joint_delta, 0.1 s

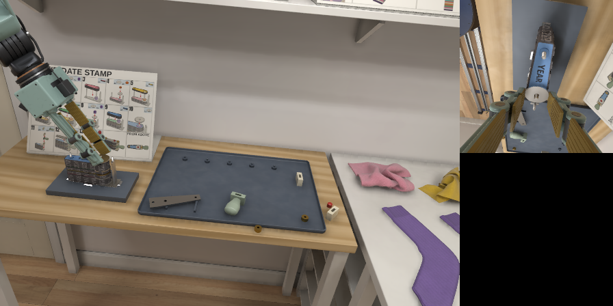R joints -15 33 113 -42 51 136, 698 -8 122, 0 -54 -84, 100 0 0, 45. Torso joints 23. Base. Camera -104 -395 644, 86 1 -52, 6 -100 8

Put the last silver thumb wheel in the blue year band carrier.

R500502502498496504491
